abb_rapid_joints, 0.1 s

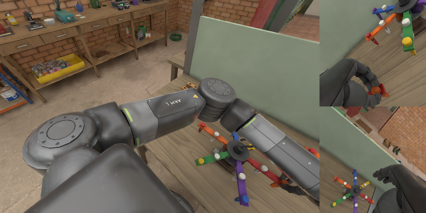R joints 118 53 -61 98 -94 112 -138, 412 -287 510, 0 0 -100, 100 0 0, 96, tips 15 -12 123, 21 106 124, 4 106 125, -13 107 122, -28 104 102. L joints 82 -12 -96 87 -135 97 -80, 400 -164 109, 1 7 -100, -100 -4 -2, 10, tips 15 -33 124, 23 -58 124, 6 -58 123, -10 -43 56, -22 -41 51. Torso joints 320. Base. Head 45 48. Camera 55 55 589, 46 47 -75, 71 -71 -2
T_ROB_R: MoveAbsJ [118.1,53.3,-60.8,98.0,-93.6,111.6,-137.6], vmax, fine, tool0;
T_ROB_R: g_MoveTo 96.0;
T_ROB_R: Set_thumb [15.0,-12.0,123.1];
T_ROB_R: Set_index [21.1,105.6,124.2];
T_ROB_R: Set_middle [4.0,106.3,125.3];
T_ROB_R: Set_ring [-12.5,106.7,121.6];
T_ROB_R: Set_little [-28.1,104.4,102.2];
T_ROB_L: MoveAbsJ [82.5,-12.3,-96.0,87.3,-134.8,97.2,-79.6], vmax, fine, tool0;
T_ROB_L: g_MoveTo 10.1;
T_ROB_L: Set_thumb [15.1,-32.7,124.2];
T_ROB_L: Set_index [23.2,-57.9,124.3];
T_ROB_L: Set_middle [5.9,-57.8,123.5];
T_ROB_L: Set_ring [-10.2,-42.9,56.1];
T_ROB_L: Set_little [-21.8,-41.4,51.2];
Set_torso [319.9];
Set_base [0.0,0.0,0.0];
Set_head [45.0,48.1];

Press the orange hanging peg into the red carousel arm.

T_ROB_R: MoveAbsJ [118.4,53.1,-60.8,97.8,-93.6,111.8,-137.6], vmax, fine, tool0;
T_ROB_L: MoveAbsJ [83.3,-9.7,-94.5,91.3,-134.0,96.7,-77.9], vmax, fine, tool0;
T_ROB_L: g_MoveTo 0.0;
T_ROB_L: Set_thumb [16.9,-54.4,116.5];
T_ROB_L: Set_index [21.7,-50.6,121.8];
T_ROB_L: Set_middle [6.0,-48.5,120.9];
T_ROB_L: Set_ring [-10.6,-42.5,55.6];
T_ROB_L: Set_little [-21.1,-40.5,52.0];
Set_base [0.0,-0.1,0.0];
Set_head [44.9,48.0];
